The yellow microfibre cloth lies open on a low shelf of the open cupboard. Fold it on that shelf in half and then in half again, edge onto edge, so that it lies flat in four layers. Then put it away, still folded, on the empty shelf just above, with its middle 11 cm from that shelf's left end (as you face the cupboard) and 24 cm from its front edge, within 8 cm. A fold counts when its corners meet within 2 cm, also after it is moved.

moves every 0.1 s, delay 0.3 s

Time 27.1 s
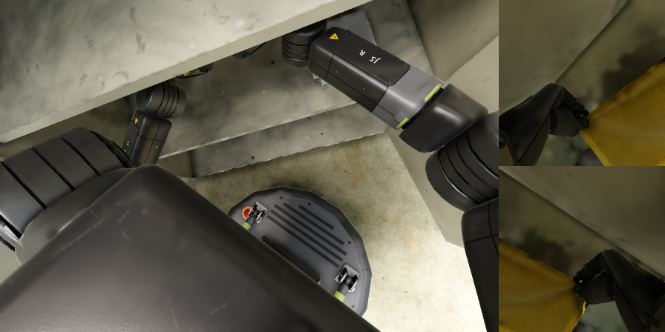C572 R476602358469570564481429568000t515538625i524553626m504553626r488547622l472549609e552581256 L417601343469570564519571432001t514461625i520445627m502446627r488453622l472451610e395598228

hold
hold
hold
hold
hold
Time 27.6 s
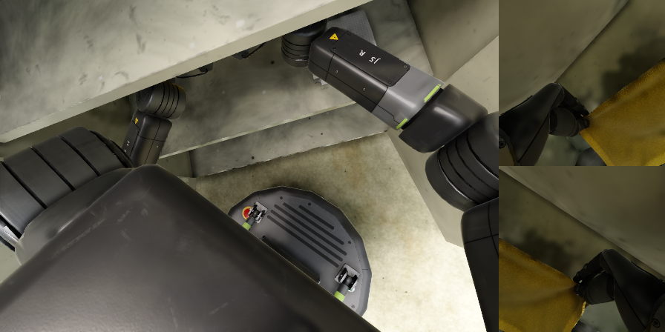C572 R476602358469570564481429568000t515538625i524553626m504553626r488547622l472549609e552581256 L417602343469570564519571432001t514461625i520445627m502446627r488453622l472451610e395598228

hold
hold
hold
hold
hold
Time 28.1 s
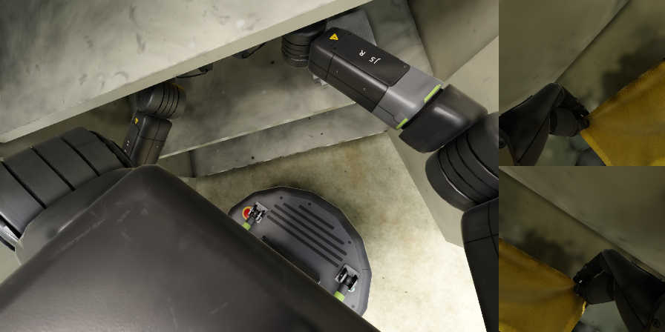C572 R476602358469570564481429568000t515538625i524553626m504553626r488547622l472549609e552581256 L417602343469570564519571432001t514461625i520445627m502446627r488453622l472451610e395598228

hold
hold
hold
hold
hold
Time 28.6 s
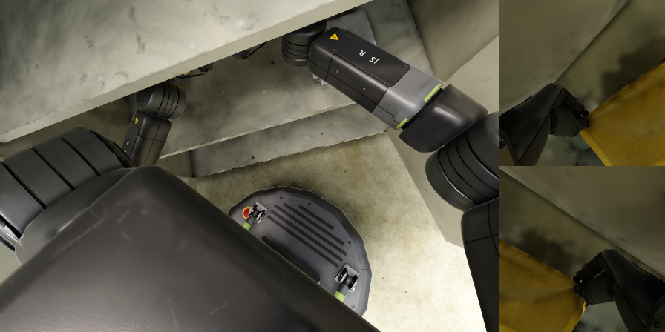C572 R476602358469570564481429568000t515538625i524553626m504553626r488547622l472549609e552581256 L417602343469570564519571432001t514461625i520445627m502446627r488453622l472451610e395598228

hold
hold
hold
hold
hold
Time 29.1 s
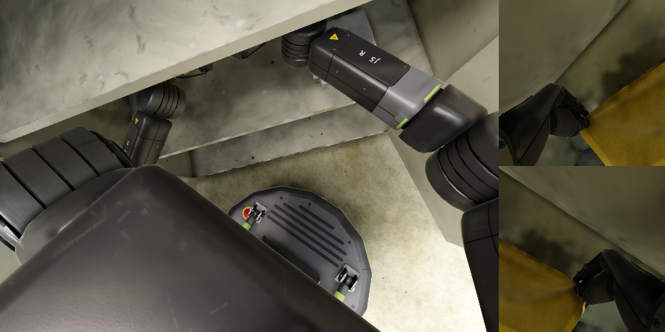C572 R476602358469570564481429568000t515538625i524553626m504553626r488547622l472549609e552581256 L417602343469570564519571432001t514461625i520445627m502446627r488453622l472451610e395598228

hold
hold
hold
hold
hold
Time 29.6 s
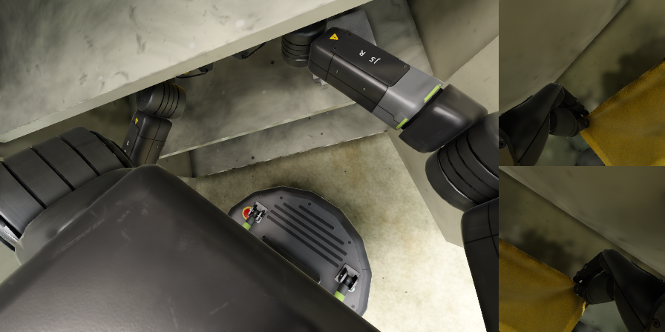C572 R476602358469570564481429568000t515538625i524553626m504553626r488547622l472549609e552581256 L417602343469570564519571432001t514461625i520445627m502446627r488453622l472451610e395598228

hold
hold
R501502496 L501502496
R502507492 L502507491
R504515484 L505516484
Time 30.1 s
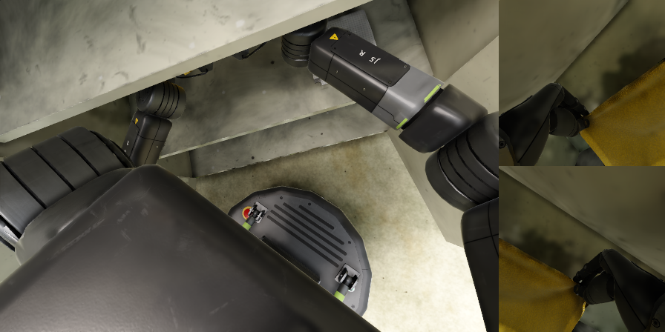C572 R476602358469570564481429568000t515538625i524553626m504553626r488547622l472549609e552581256 L417602343469570564519571432001t514461625i520445627m502446627r488453622l472451610e395598228

R506521478 L506522478
R507526473e511524480 L507526473e517498466
R508527471e512524478 L508526470500501500500e510492468
R508526469e512523476 L509526469e500486475
R509526468e511524474 L508527469e493483482
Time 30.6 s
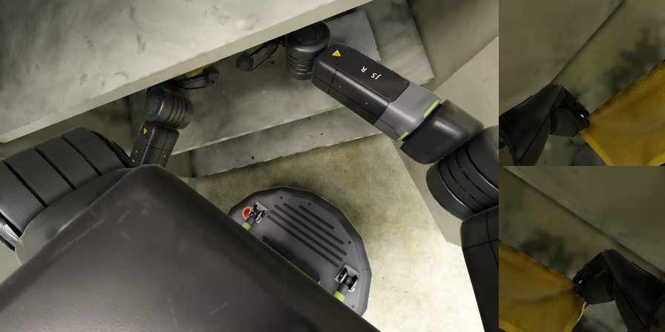C572 R477609352470570564482429568000t515538625i524553626m504553626r488547622l472549609e555589250 L419609336469570564519571432001t514461625i520445627m502446627r488453622l472451610e401598217

R508525468500500499500e510522473 L508526469e493484485
R508526469e509522472 L508526469e493485489
R509525469e508520471 L509525468e494487491
R509525468e509519470 L509524467e491488495
R509524467e508518469 L509524467e496490493
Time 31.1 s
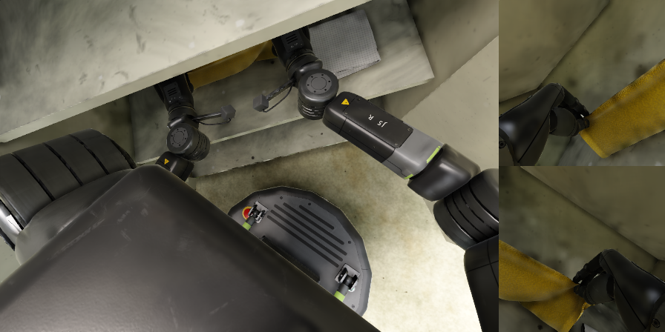C572 R481622338470570564481429568000t515538625i524553626m504553626r488547622l472549609e560600237 L423622322470570565518571432001t514461625i520445627m502446627r488453622l472451610e399591207

R508524467e507517468 L508524467e501493491
R508522468e506514469 L508522469e498495497
R508520470e505512471 L507521470e496496500
R506516478e504509478 L506515478e498498501
R504510486e502506486 L504510485500500500500
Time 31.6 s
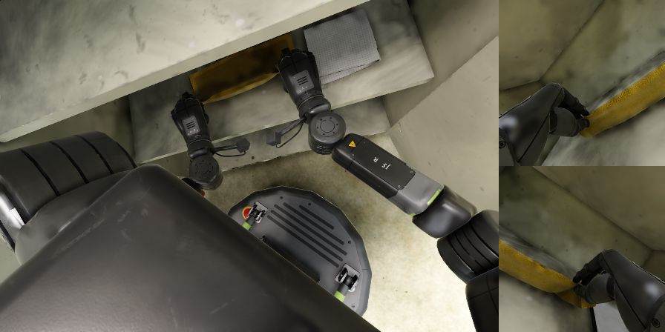C572 R485634322470570564481430568000t515538625i524553626m504553626r488547622l472549609e564609222 L427634306470570565518571432001t514461625i520445627m502446627r488453622l472451610e397586204

R502504493e501502494 L502504493
Re501500498
hold
hold
hold
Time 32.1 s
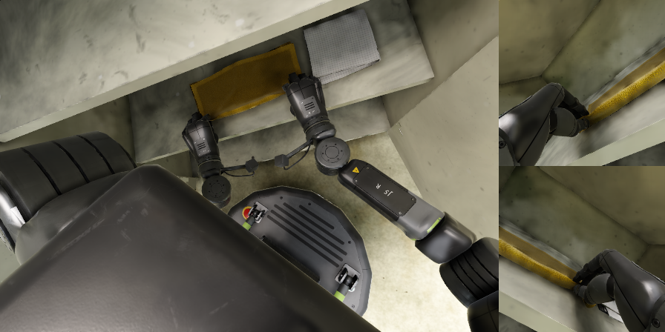C572 R488640314470570564481430568000t515538625i524553626m504553626r488547622l472549609e565611215 L429640298470570565518571432001t514461625i520445627m502446627r488453622l472451610e397586204

hold
Rt503528487 L501498499500499500500t505469486m502511495r500499500
R501498498t502516493i497493497m500500498r499508501l498508502 L501498498500498501500t503486496i501505499m501497500r498486504l497489502
R501498497t500492499i498513500m500516500r499522502l497519502 L502498497500498501500t501523502i502473502m500469502r497460504l496467501e503503500
R501498496t500475500i499526500m500527500r499533501l500531500 L502498496500497501500t501548499i501452498m501456500r498451501l499451495e500503503
R501497496t501471501i499528499m500524500r500523499 L502497496500497501500t501553497i500454496m501457497r500458496l502461493e499503505
R501496495t500479500i499519498m500515499r501510498 L503498495499496501500t501541494r503478496e500504504
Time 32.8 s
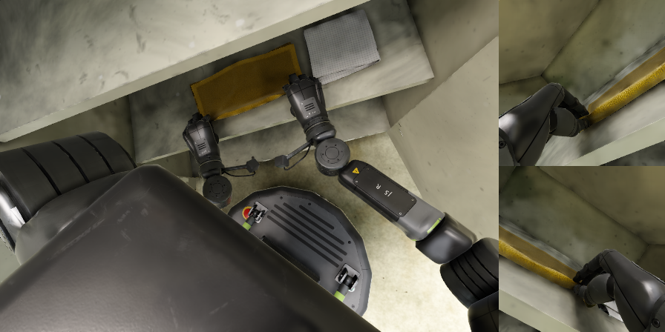C572 R488640314470571564481430568001t515539624i523554626m504555625r487552622l471554610e566611215 L430640298469570564519571432003t514461625i521443627m503443628r486445625l470445611e398586203

R503496493500499501500t500491500i499507499r501505498l502507499 L505500491496494500500t502540491m501489497r503489497l503491495e503506503
R505495490500498502500t500494500 L508498490493491499500t502541489e505509503
R507490492499495503500t500494500 L512492494490488496500t503543487r500498499e509514506
R506485496498491505500t500495500i500499500 L516488501488487493500t504541485e513520511
R505480504497488507500t499500500 L519484509487488491500t505534485e515527521
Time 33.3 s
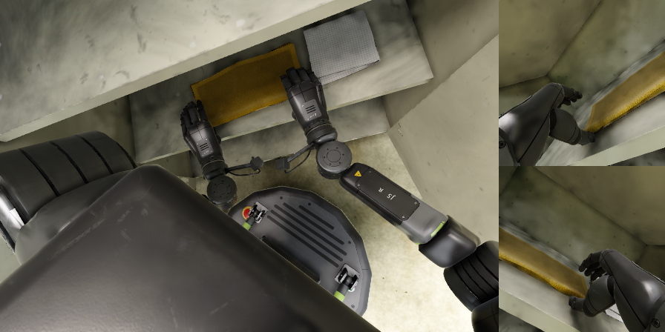C572 R489639312469570564481429568053t515514624i521582625m504582625r487580622l472583610e568611214 L431637296463570561523570433080t514491626i521397625m504395625r488394622l472399604e398588205

R503478509496486508500t500502500 L520478518488488490500t500496502e521534527
R499480517495486508500 L520483524488489489500t498482509e525539538
R495484524496489506500 L520490529489489487500t498482508e532540542
R489491537497494503500 L520498534490489486500t499489505e540538543
R485497547497500500500 L520504538491489486500e547534541
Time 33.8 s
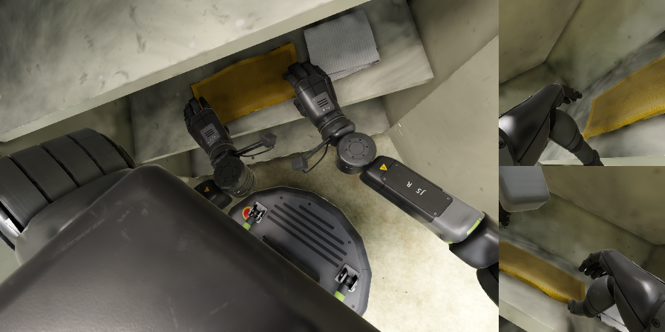C572 R490631312452569554476430568056t515511624i521582625m504582625r487582621l473585610e578604220 L439631299463585538545552428096t517528616i521397625m504394625r487393622l472398603e407602215

R482500553497502498500 L520507540491489485500e550529542
R482502552498503497500 L519508539491489486500e548522543
R486502543499503497500 L516506532493491488500e539514536
R489501531499503498500 L512504524495493491500e528508527
R495500516 L507501512
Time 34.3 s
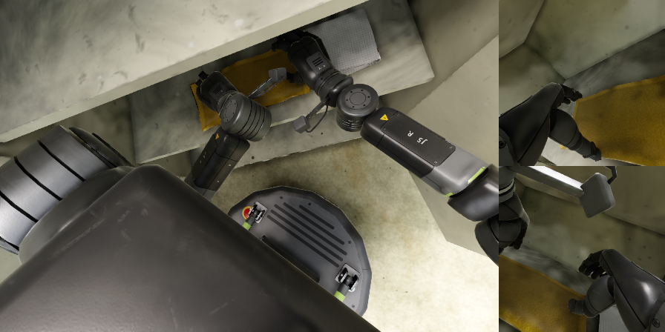C572 R483629332447571547474434571056t515511624i521582625m504582625r487582621l473585610e566596239 L449632315480597516568526432096t515512623i521396625m504394625r487393622l472397603e428617236

L503499504
L500499500500500500500
hold
hold
L500498499
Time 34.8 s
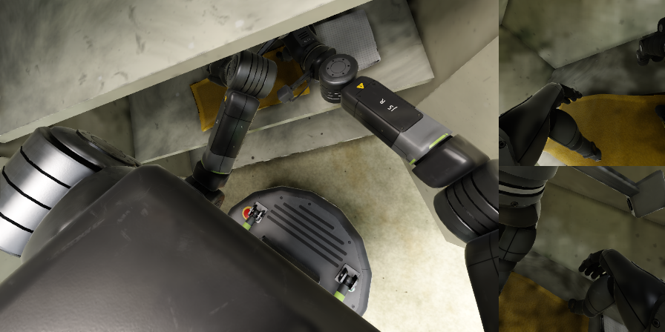C572 R480630343450573547475436572056t515511624i521582625m504582625r487582621l473585610e558595244 L454634324489599509576514436096t515512623i521396625m504394625r487393622l472397603e435620243

hold
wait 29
R501504498 L500503499498498497500
R502509496 L501507498496496494500
R502513496500500499500 L501512498495495492500
R502510497 L501514498495495492500
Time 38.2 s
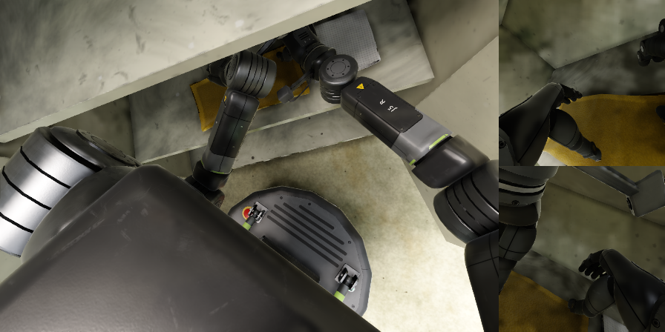C572 R480630343450573547475435572056t515511624i521582625m504582625r487582621l473585610e558595243 L453634324489599509576514436096t515512623i521396625m504394625r487393622l472397603e436620243

R501509497 L500514498496497494500
R501508498 L500510499
L500506499
R500500499
L500499499
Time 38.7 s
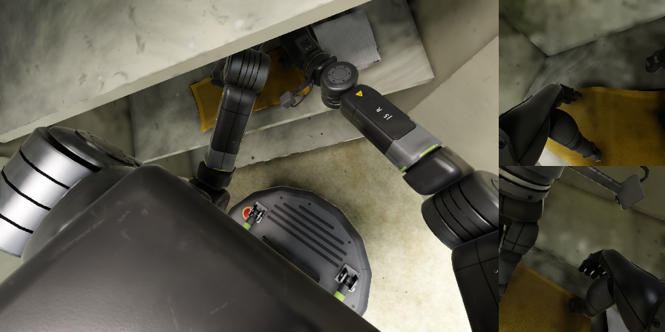C572 R481636342451573547474436572056t515511624i521582625m504582625r487582621l473585610e554600239 L454641323500600501581500441096t515512623i521396625m504394625r487393622l472397603e439620242

hold
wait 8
R500499499 L500499499
R501500498 L500500499500501500500
R501501495500501500500 L500501499500504500500
R503500491500503500500t500500501 L500501500500509500500
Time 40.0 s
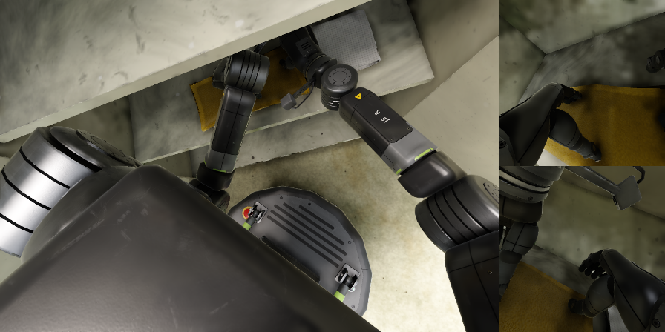C572 R481637342451573547474436572055t515512624i521582625m504582625r487582621l473585610e554600239 L454642323500600501581500441096t515512623i521396625m504394625r487393622l472397603e439620241

R504500485501505499500 L500499500500514500500
R505500480501506498500t499498500 L499499500500519500500
R504500479501507498500 L500500500499521500500i500497499
R504499479500507498500 L500500501500522500500m500500501
R503500479500507499500t500497500 L501500501500521500500i500497499
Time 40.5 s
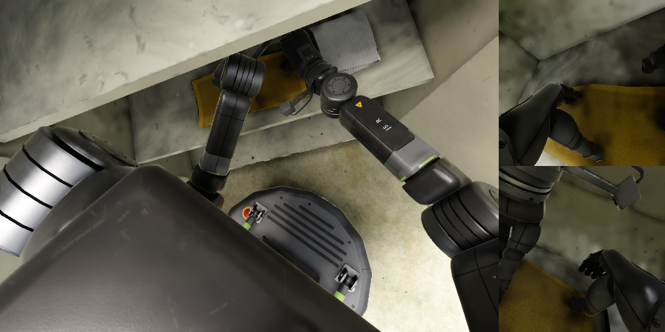C572 R482638337454573551477436573053t515514625i521582625m504582625r487582621l473585610e558602236 L454643323500600500569500428096t515512623i521396625m504394625r487393622l472397603e433619239

R503500479500507498500t500496500 L501499501500521500500i500498499
R501500480501507498500t500496500 L502500502500521500500
R501500481501507498500 L502500502500521500500
R500500481501507498500t500495500 L504500503500522500500
R500500483500507498500 L505500503500521499500i501497499
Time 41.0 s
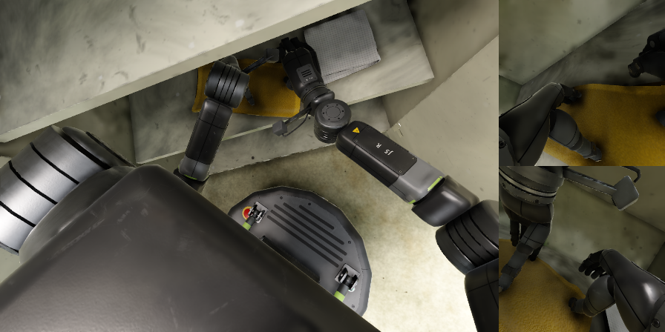C572 R484638327463574556484436575054t515513624i521582625m504582625r487582621l473585610e563605229 L454643324499600500539500408096t515512623i521395624m504393626r487393622l472397603e420615238

R499500484500506498500 L506500504500521499500
R498500484501505499500t500494500 L507500505500521499500i501497499
R498500485501503499500 L508500506500521500500t499499500m500500499
R499501487501502499500 L509500506499522500500
R499501489501502499500t499494500 L511500506499522500500
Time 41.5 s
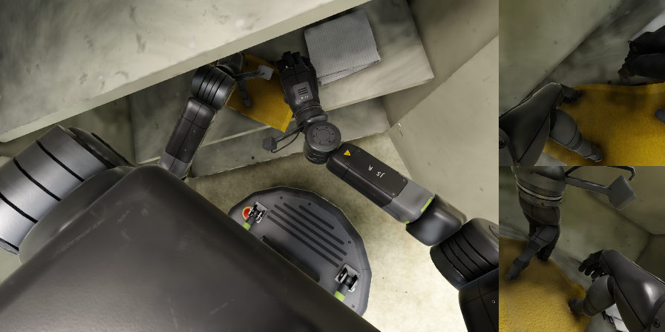C572 R484638319472575560491436576054t515513624i521582625m504582625r487582621l473585610e561610222 L457643326500600501504501400096t515513623i521394624m504394626r487393622l472397603e408610242

R499501490t499494500 L512500507500521500500m501500500
R499500491501502500500t499493500 L514500508500521499500
R500500493501502499500 L515500509500521499500t500499500
R500500495501502499500 L517499510500521500500i500501500
R501501498501501499500t499493500 L518500511500521500500m501501501
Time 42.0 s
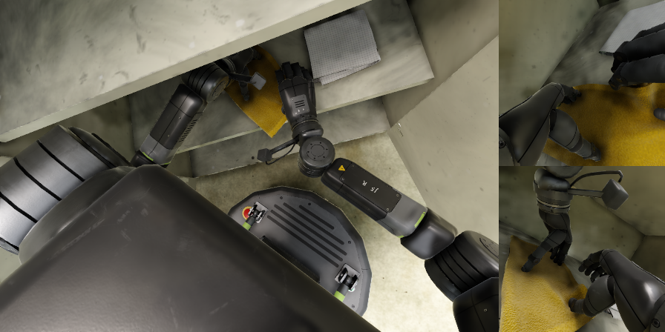C572 R484638314474574562493435575054t515513624i521582625m504582625r487582621l473585610e560612217 L462643330499600500469500405096t515512623i521393624m504393625r487393622l472397603e399604251

R501501500502501500500 L519500511499521500500t500498500
R502500500502502499500t499492500 L518500511499519500500m500500501
L514500508500515500500t500498500
R501500501 L509500505500510500500t500497501
R501501501 L505500502i499500500
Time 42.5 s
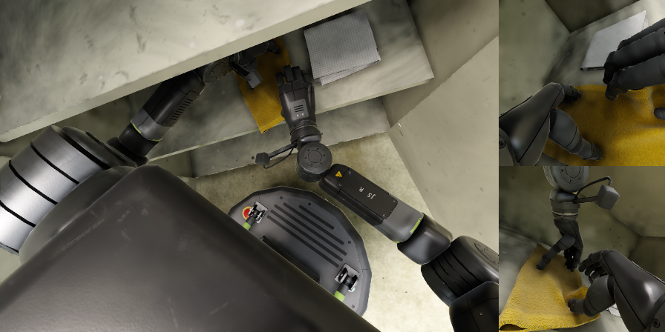C572 R484638313477573564495433574055t516513624i521582625m504582625r487582621l473585610e559613215 L471643335499600500438500422096t515511623i521394624m504395625r487393622l472397603e395599267

R501501501500500500500 Lm500498500
Rt498493500 Li500501500
hold
Rt497493500
R501501500
Li500502501m500498500
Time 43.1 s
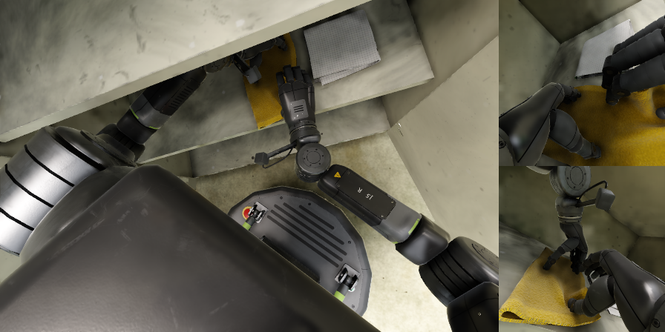C572 R485638313478573564495433574056t516512625i521582625m504582625r487582621l473585610e559614215 L473643336500600501431500428096t516509623i521394624m504394626r487393622l472397603e395597271

Li500504502
Li500506502
Rt497493500 Li500507502
Lm500498499
Li500504501
Rt496493499 Li500504501m500497499
hold
Li500505501
hold
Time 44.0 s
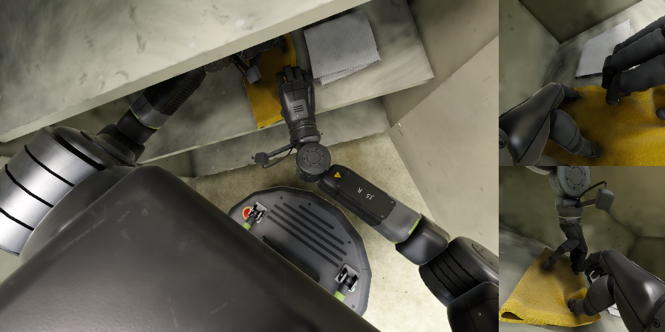C572 R485638313478573564495433574056t515512624i521582625m504582625r487582621l473585610e559614215 L473643336500600501431500428096t515509623i521402626m504394625r487393622l472397603e395597271

Lm499498500
Li500505501
Lt499499500
hold
Rt498494500 Li501505501
hold
Li501506501
Lm499497500
hold
Li500505501
Li500505501
hold
Lt500499500i500505501
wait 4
Rt499494500 Li499505501
hold
hold
R501493501t500499500i500499500r500497500l500496500 L499493499499499500500t499489502i500505500m500504500r500505500l500504502
R500485502499499500500t500507500i500496500m500498500r500495500l500494500 L498486499500497499500t499484502i501507499m500510500r500511500l500509504
R501480507496498500500t500503500i500499500m500499500r500498500l500497500 L496482498500493498500t500484501i501507499m500512500r500512500l500510505
R501480513493496501500t501510499i500495499m500497500r500497500l500497500 L494484497501489496500t500490500i501507499m500512500r500512500l500511503
R502488520488494501500t500498500i500502500m500500501r500503500l500504500 L492489496501485494500t500493500i500503500m500512500r500512500l500505501
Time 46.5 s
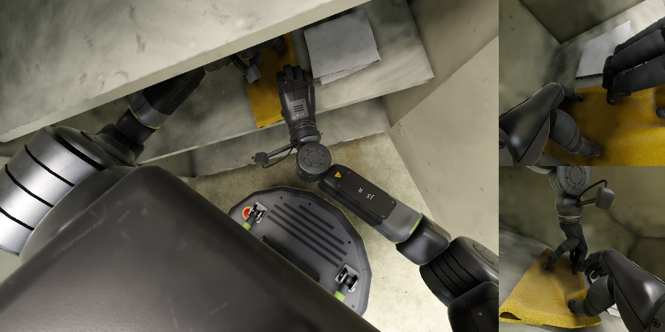C572 R485635313478574564495434575054t515512624i521580625m504582625r488579621l473581610e559613215 L473641336501600500432501427081t515499625i520410626m504398625r487399622l473403606e394596270

R502497524485492501500i500502500e516471543 L491495495501483492500t500498500i500504500m500512500r500512500l500505500
R502503526483491501500m500501500e516465547 L491498495501482492500t500498500i500504500m500505500r500505500l500504500
R502504526482491502500e513461546 L491499496501482492500m500505500r500504500
R503504526482491502500t500499500e509457545 L491498496501481492500t500492499i500504500
R503503526482491502500 L490498495501481493500t500500499i500501500m500502500
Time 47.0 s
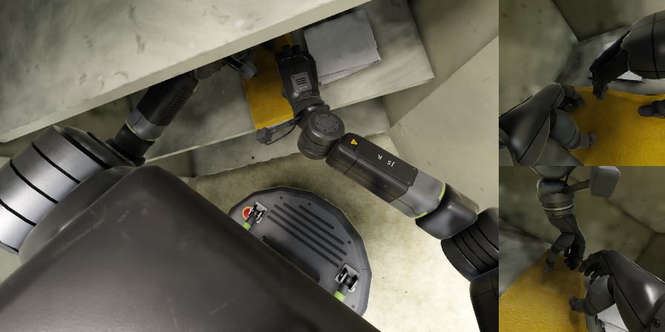C572 R485632322471584545487450586052t515514624i521580625m504581626r487581621l473583610e566602232 L470636335511599503452508413057t515488625i521417626m504416625r487417622l473415609e395600259

R503504525483492502500e497453540 L491498495501482493500t500494499i500504499m500503499
R502504524483493502500e489457535 L491499495501483493500t500503500i500499500m500501500
R502507520485494501500e483469527 L491499495501483492500
R502509515488496501500e480481519 L491499495501482492500
R501510508491498500500e482494509 L491499495501481492500
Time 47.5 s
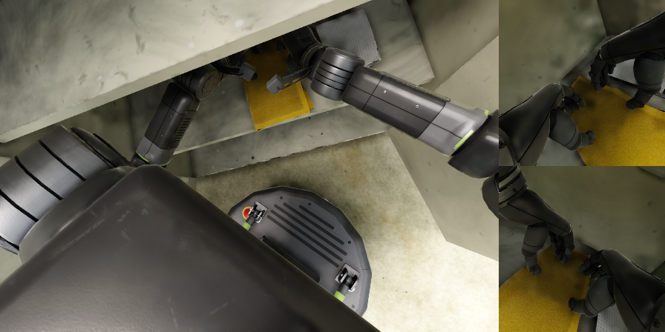C572 R486635334465592514475476594053t515513624i521581625m504581625r488581621l473584610e566581252 L466636333522597510482514403048t515484624i521421625m504420625r487418622l473417609e402607244

R500508502495499500500e487502502 L492499495501482493500
R499505499e492505500 L493503495499485494500e516505483
R500502498499500500500e496503499 L495507497497489495500e504501494
Re498501500 L497510498496494497500e497499501
L498509500497497498500e497500504
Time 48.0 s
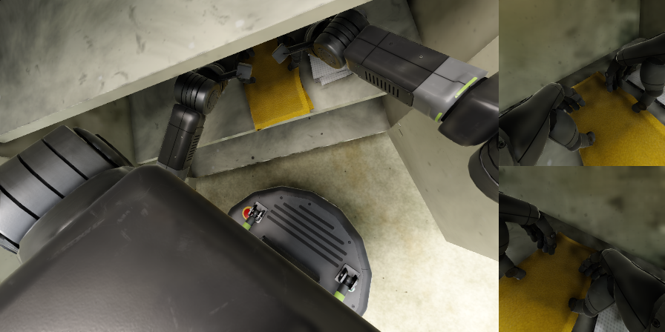C572 R486640338464593500471489595053t515513624i521581625m504581625r488581621l473584610e560577257 L462636331530594518513515402053t515487624i521419626m504419625r487419622l473417609e413611230

L499505500e499501503
R500499499 L500502500
hold
hold
R500500498500501500500t500505500i500495500m500495500r500495500l500497500 L500500500500501501500t500495500i500505500m500505500r500505500l500505500
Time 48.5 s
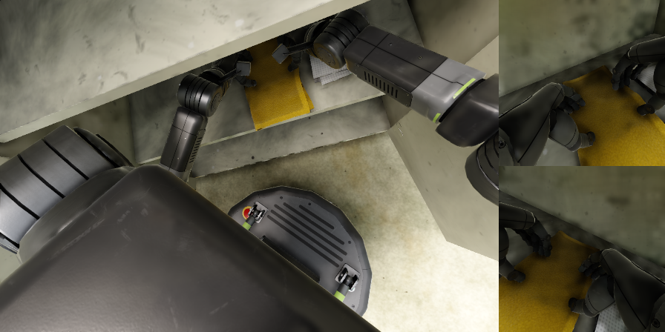C572 R486640337464593500471489595053t515513624i521581625m504581625r488581621l473584610e560577256 L461640331533593516520510402053t515487624i521419626m504419625r487419622l473417609e412610230

R500504497500502499500 L500503501500503501500
R500505497500503499500t500505500i500495500m500495500r500495500l500497500 L500505501500504501500i500505500m500505500r500505500l500505500
R500503498t500504500i500495500m500495500r500495500l500497500 Lt500496500i500506500m500505500r500505500l500505500
R500501499t500504500i500495500m500495500r500495500 L500501500t500496500i500506500m500505500r500505500l500505500
R500501499i500495500m500495500r500495500l500497500 L500501499i500506500m500505500r500505500l500505500
R500502499t500504500i500496500m500495500r500495500l500497500 L500502499t500496500i500506500m500505500r500505500l500505500
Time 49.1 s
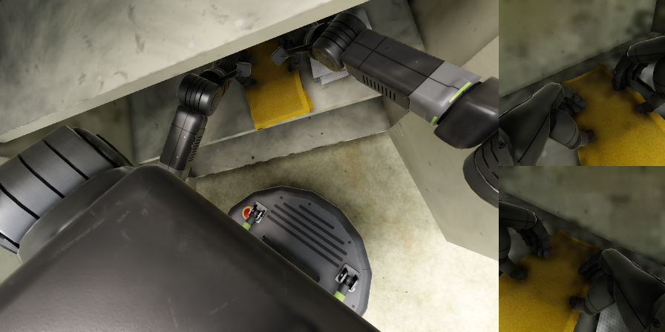C572 R486641337465594501474490596043t515518624i521575625m504576625r488576621l473580610e559578256 L461641331532594515516510402043t515482624i521424626m504425625r487424622l473422609e410610231

R500502499t500504500i500496500m500495500r500496500 Lt500496500i500506500m500505500r500505500l500505500
R500502499t500504500i500496500m500495500r500496500l500497500 Lt499496500i500506500m500505500r500505500l500505500
Rt499504500i500496500m500495500r500496500l500497500 Lt499496500i500506500m500506500r500505500l500505500
Rt499504500i500496500m500495500r500496500l500497500 L500502499t499495500i500506500m500506500r500505500l500505500
Rt499504500i500495500m500495500r500496500l500496500 Lt500495500i500507500m500506500r500505500l500505500
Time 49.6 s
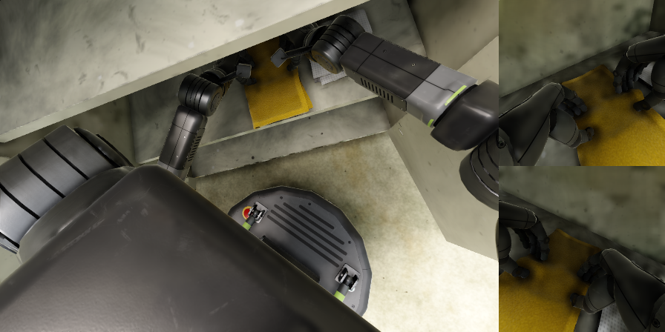C572 R486642337465594501474489596031t516523624i521568625m504568625r488568621l473576610e559579256 L461642332532594515515510402029t516478624i521434626m504432626r488431622l473431609e410610232

R501502499t499505500i500495500m500495500r500496500l500496500 Lt500495500i500507500m500506500r500505500l500505500
Rt499505500i500495500m500495500r500496500l500496500 Lt499495500i500507500m500506500r500505500l500505500
Rt499505500i500495500m500495500r500496500l500495500 Lt499494499i500507499m500506499r500505500l500505500
Rt499505500i500495500m500495500r500496500l500495500 Lt499494499i500508498m500506499r500505500l500505500
Rt499506500i500495500m500495500r500496500l500494500 L500501499t500494499i500507498m500506499r500504500l500505500
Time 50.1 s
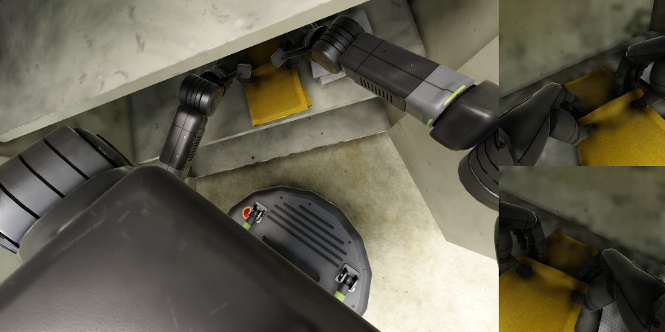C572 R486642338465594501474489596018t516528625i521561625m504562625r488562621l473570610e559579256 L461642332532594515515511402015t516472625i521444626m504440626r488438621l472438609e410610232

Rt499507500i500494500m500495500r500496500l500494500 Lt500498500m500505500r500504500l500505500
R501502498t499508499i500494500m500495500r500496500l500494500 Li499503499m500505500r499504500l500505500
R501502498t499504499i500493499m500499500r500496500l500494500 L501502499i499501500m500506500r499504500l500505500
R501502498i500491498r500496500l500494499 Lm500506499r500504500
Rt500516495i499491497m500496498r500492500l500490499 Lt500485497i499507498m500503498r500506500
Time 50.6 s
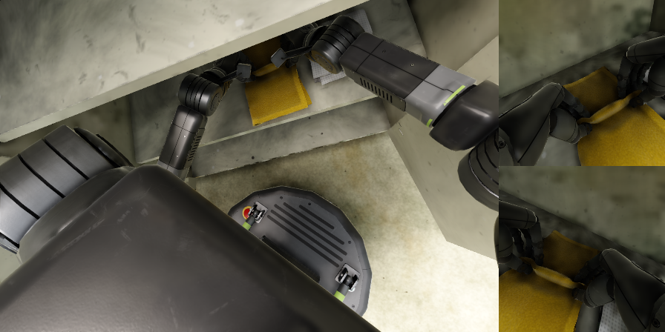C572 R486642338465594501474489596009t516532626i521555626m504556626r488556621l472561610e559579256 L460642332532594515515511402008t516471625i522449626m504447626r488445621l472446609e410610232

Rt502527491i498487495m500493497 L500502498t502474492i499514495m501506496l501501500
Rt503536485i498484492m500491496r500495500 Lt503466486i498518492m501508495
L500502498t503467486m501509495r501503499
Rt504535485 Lm500510495r501503499
R502502499i503483493m501492497 Li497518492
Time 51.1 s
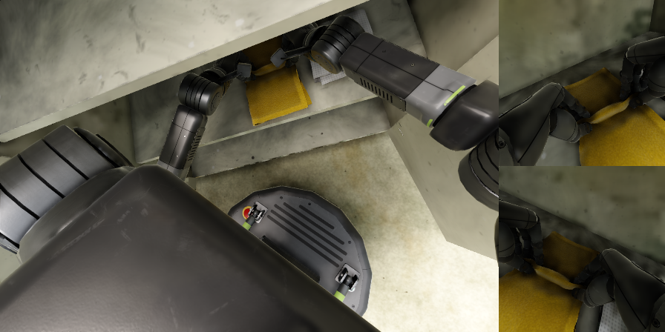C572 R486642338465594501474489596005t515532626i521551626m504554625r488548622l472550609e559579256 L461642332532594515515511402004t516469625i522450626m504449626r487452621l472451609e410610232

Rt505535485
hold
Rt505536485 Lt503467487
hold
R501499498501501501500 L500498499501500500500
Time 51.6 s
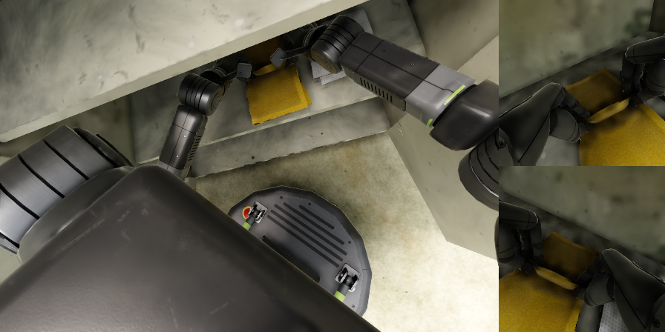C572 R486642337465594501474489596004t514533626i518551626m504553625r487547622l472549609e559579256 L461642332532593515515511402003t515468625i521450626m503449626r488454620l473451609e410610232

R501494498503501501500e504507494 L500494499503500501500i498519491m502510495
R501487498506500502500e508511490 L500487499507500501500
R501480499509500502500 L501481498510500501500m502511495
R501481498508500503500 L500481498509500501500
R500485498506500502500 L500486499506500501500t503468486
R500492499503500501500 L500492500
hold
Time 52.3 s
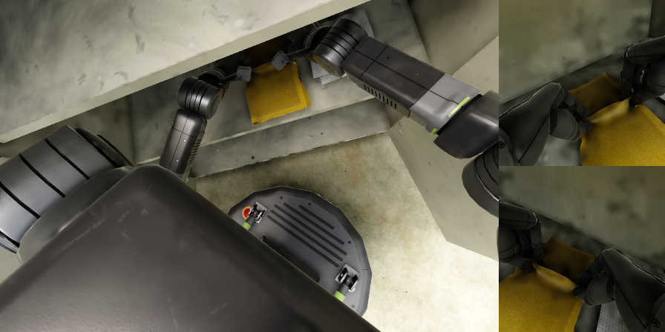C572 R486637337463592509475480595004t514533626i518552626m504553626r487547622l472549609e563583252 L461637332531592524515520403003t516467625i522449626m503448627r488454620l473451609e411609227

L500499499501500500500
hold
hold
hold
R500495499503500501500 L500495500502500500500e497499501
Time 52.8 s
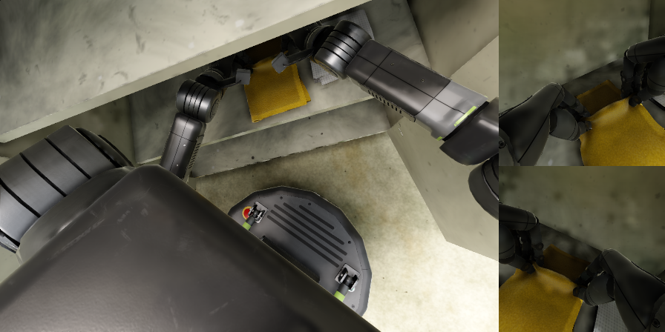C572 R486634337462591512475477594004t514533625i518552626m504553626r487547622l472549609e564583251 L461634332530591527515524404003t516467625i522449626m503449627r488454620l473451609e412609226

R500490500506500502500 L500489500505500501500e494497500
R499482501510500503500 L499481501510500502500e493496498
R498474502513500504500 L499474502514499502500e496496493
R499469503516500504500 L499469504516499502500e495495493
R499465505518500505500i501481492e504509489 L499464505518500502500e498496493
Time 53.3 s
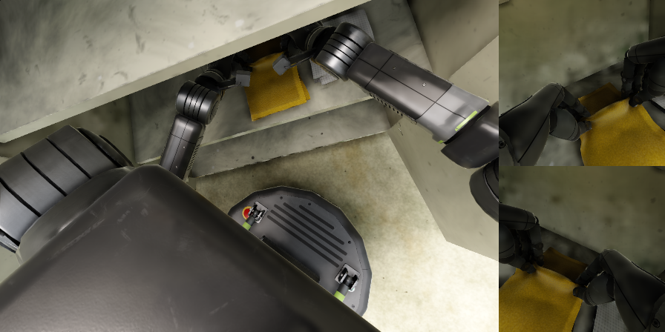C572 R486631338460590519475470592004t514534625i518552626m504553626r487547622l472549609e565585250 L461631332529590533514530406003t516467625i522449626m503448627r488454620l473451609e410608226

R498463506518500505500e504505493 L498462506518500503500e499498495
R498462507518500505500m501491495e502504496 L497461508518500503500e498499499
R497461508518500505500e499503498 L497460509518500503500e498500502
R497463509516500505500m501490495e496503499 L497463509516500502500e502502502
R497471507512500504500e495503500 L498472507512500501500e505504502
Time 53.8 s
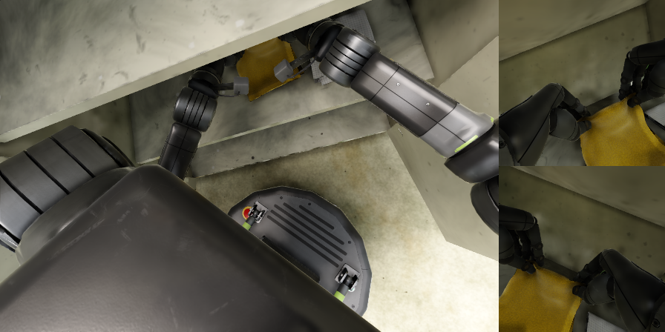C572 R485614342453578542479444580003t516536625i524553627m503554626r487547622l472549609e567589245 L460614337525578557513556418003t516466625i522448626m503448627r488454620l473451609e409607223

R498480504508500502500e495503500 L499481504508500501500e505503501
R499490501e497502500 L499490502505500501500e503502501
R500495500e498501500
Re499501500
hold
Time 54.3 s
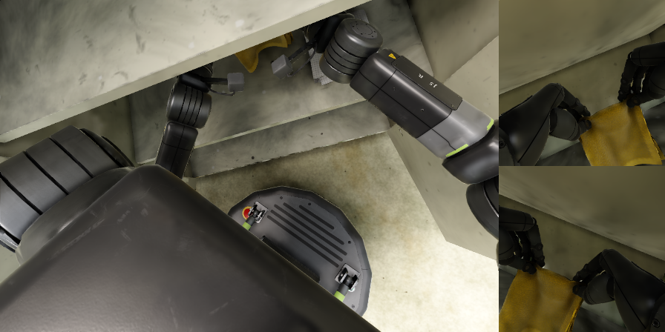C572 R483602345450566555482429568003t516537625i524554627m503555627r488547622l472549609e566590245 L458602340523567571511570430003t516465625i522448626m503448627r488454620l473451609e409607224

hold
hold
hold
hold
hold
